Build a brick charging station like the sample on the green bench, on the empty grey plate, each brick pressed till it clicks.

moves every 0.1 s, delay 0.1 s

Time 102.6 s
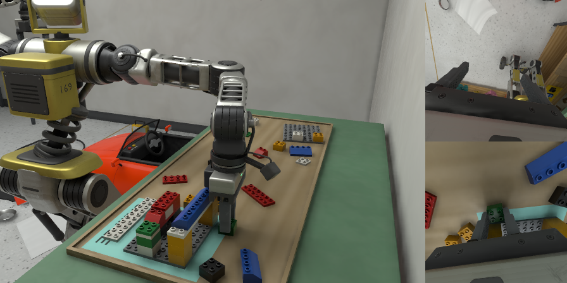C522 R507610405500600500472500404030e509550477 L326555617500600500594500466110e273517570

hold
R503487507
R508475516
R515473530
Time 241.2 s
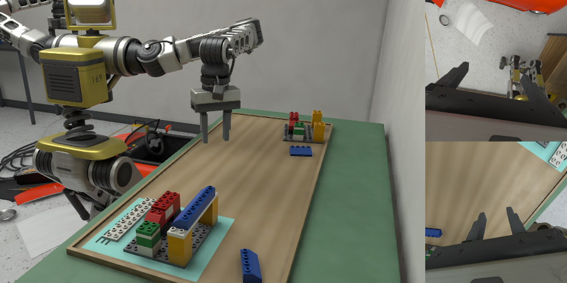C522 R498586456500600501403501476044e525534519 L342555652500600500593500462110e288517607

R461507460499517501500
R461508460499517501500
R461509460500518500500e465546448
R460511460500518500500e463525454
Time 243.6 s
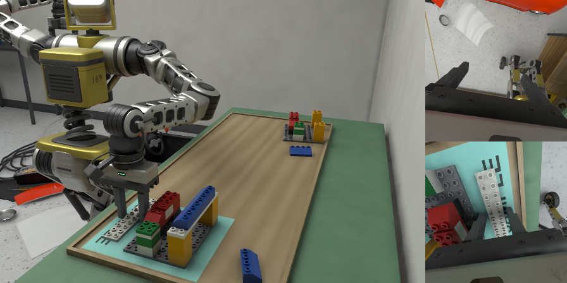C522 R458613416500600500407500538031e493565478 L342555652500600500593500462110e288517607

R500500500500500500490
R500500500500500500490
R500500500500500500490
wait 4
R502483503
R507467507500499500500
R517460516
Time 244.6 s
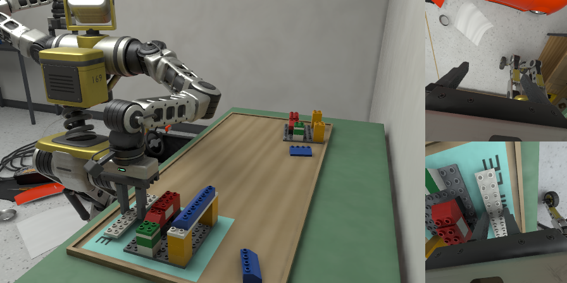C522 R458608416500600500407500537031e493564478 L342555652500600500593500462110e288517607

R526465525
R533470532500499500500
R536476535501498500500
R538481537
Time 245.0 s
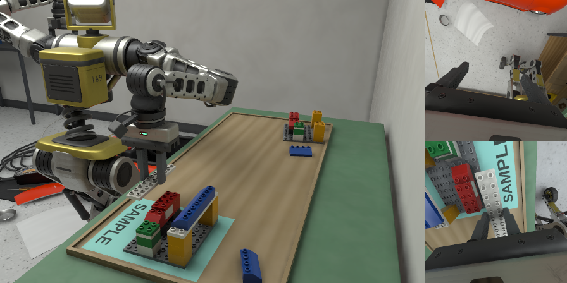C522 R470594427500600499407501536031e504558486 L342555652500600500593500462110e288517607

R538484538501498500500
R539487539
R539488539
R540490538500499501500
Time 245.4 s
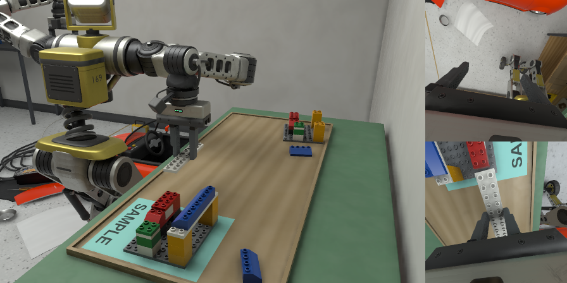C522 R488587445500600500406501534031e522546508 L342555652500600500593500462110e288517607

R540492538500498501500
R540493539501498500500e511469554
R540493539501498500500
R540494539
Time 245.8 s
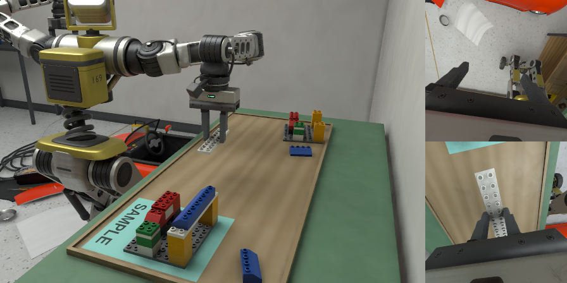C522 R505584462500600500405500531031e527533530 L342555652500600500593500462110e288517607

R540495539500498500500
R540496539
R540497539500498500500
R540498539
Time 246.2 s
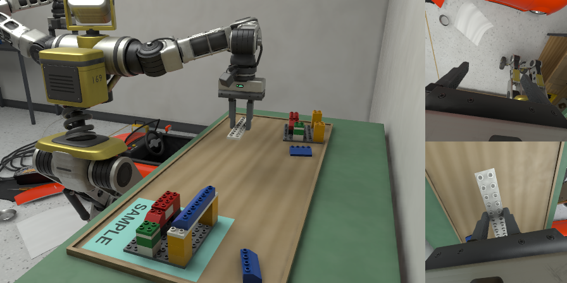C522 R523582478499600500404499529031e526527550 L342555652500600500593500462110e288517607

R540498539501499499500
R540499539501498499500
R540500539
R541501540500498500500
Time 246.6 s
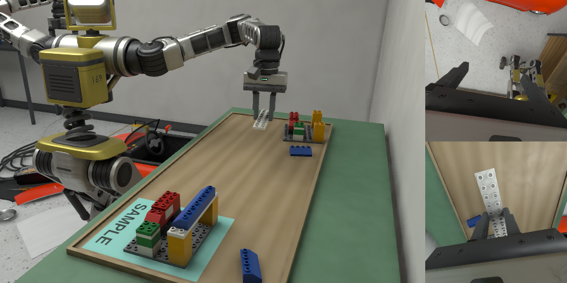C522 R540582495500600500404500527031e522527565 L342555652500600500593500462110e288517607

R540501540
R540502539500498500500
R540503539
R540504539501499499500
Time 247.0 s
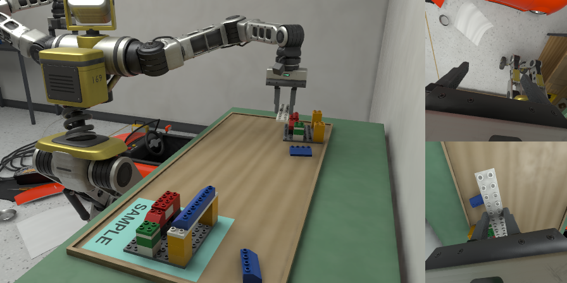C522 R557583511499600500403499524031e519529573 L342555652500600500593500462110e288517607

R540504539501498499500
R540506538
R539508538500499500500
R539510538500499500500
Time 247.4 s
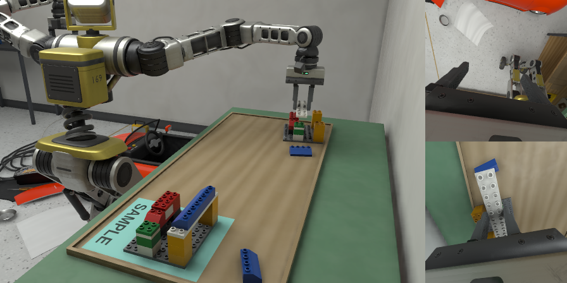C522 R572585526499600500403499523031e519531574 L342555652500600500593500462110e288517607

R538512537500498499500
R533516532
R526517525501499499500
R515514513
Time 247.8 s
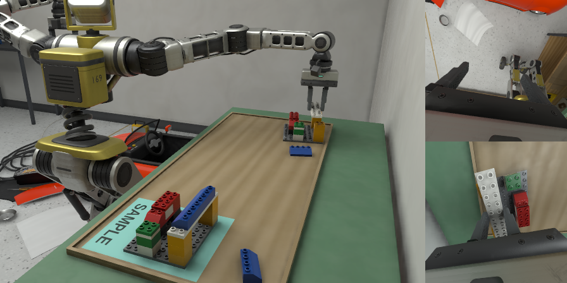C522 R588591542499600500402499520031e522537570 L342555652500600500593500462110e288517607

R507509505
R502504501
R500502500
hold
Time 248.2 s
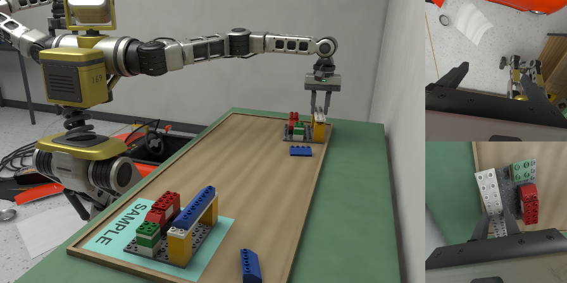C522 R590594543500600501402500520031e523538569 L342555652500600500593500462110e288517607

hold
hold
R501502500
R501505500499500500500
R500506499
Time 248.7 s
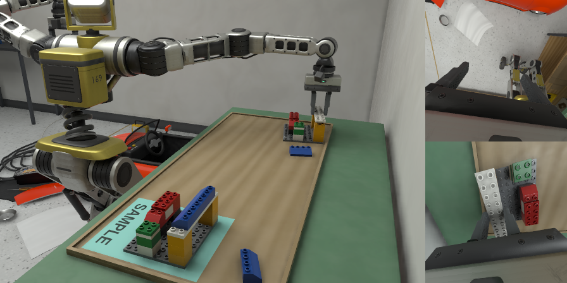C522 R590595543500600500402500520031e523539569 L342555652500600500593500462110e288517607

R500506500
R500510500
R500516500
R500518500
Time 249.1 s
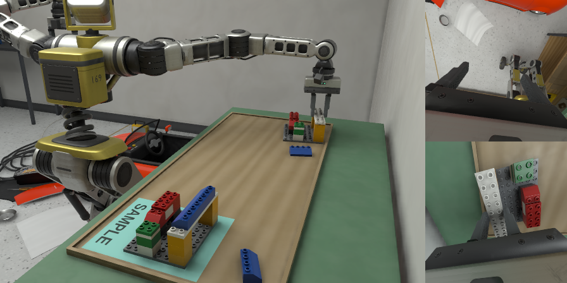C522 R590597543501600500402501520031e523540570 L342555652500600500593500462110e288517607

hold
R500509500
R500504500
R500502500
